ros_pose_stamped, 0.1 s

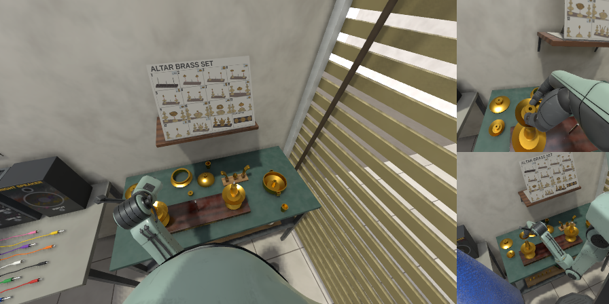R 510 262 294, 22 46 -86, 91 -41 1, 9, tips 20 36 148, 21 75 150, 8 54 76, -13 52 67. Base. Head -12 46. Camera 107 -17 902, 67 -15 -72, -21 -98 0
pose: {position: {x: 0.5095, y: 0.2620, z: 0.2936}, orientation: {x: -0.810, y: -0.524, z: -0.224, w: 0.138}}
gripper: {position: 0.0091}
thumb: {thumb_x: 0.0197, thumb_y: 0.0361, thumb_z: 0.1481}
index: {index_x: 0.0212, index_y: 0.0750, index_z: 0.1499}
middle: {middle_x: 0.0084, middle_y: 0.0538, middle_z: 0.0758}
ring: {ring_x: -0.0134, ring_y: 0.0516, ring_z: 0.0672}
base: {forward: 0.0000, left: 0.0000, turn_left: 0.000}
head: {pan: -0.215, tilt: 0.810}

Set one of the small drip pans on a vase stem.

pose: {position: {x: 0.5020, y: 0.2594, z: 0.2825}, orientation: {x: -0.821, y: -0.509, z: -0.220, w: 0.134}}
gripper: {position: 0.0000}
thumb: {thumb_x: 0.0214, thumb_y: 0.0515, thumb_z: 0.1435}
index: {index_x: 0.0236, index_y: 0.0589, index_z: 0.1450}
middle: {middle_x: 0.0083, middle_y: 0.0536, middle_z: 0.0758}
ring: {ring_x: -0.0134, ring_y: 0.0517, ring_z: 0.0672}
